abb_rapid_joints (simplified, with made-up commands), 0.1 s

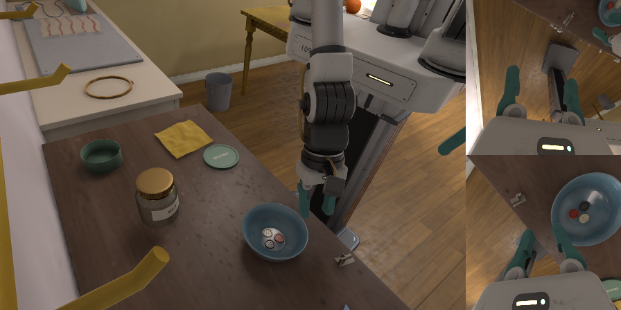R joints -25 58 20 87 -18 24 -9, 437 167 81, 10 27 -96, 86 -52 -5, 28. L joints 11 5 -15 130 2 45 -28, 335 314 245, 0 0 -100, 0 -100 0, 72. Torso joints 800. Camera 788 289 479, -54 -53 -66, -75 66 8
T_ROB_R: MoveAbsJ [-24.6,57.6,20.0,87.2,-17.9,23.5,-9.4], v10, fine, tool0;
T_ROB_R: g_MoveTo 28.2;
T_ROB_L: MoveAbsJ [11.4,5.1,-15.2,129.9,1.8,45.1,-27.8], v10, fine, tool0;
T_ROB_L: g_MoveTo 72.0;
Set_torso [800.1];

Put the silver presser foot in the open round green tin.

T_ROB_R: MoveAbsJ [-31.1,66.1,19.8,74.4,-20.1,25.3,-11.1], v600, fine, tool0;
T_ROB_L: MoveAbsJ [11.4,5.1,-15.2,129.9,1.9,45.1,-27.8], v10, fine, tool0;
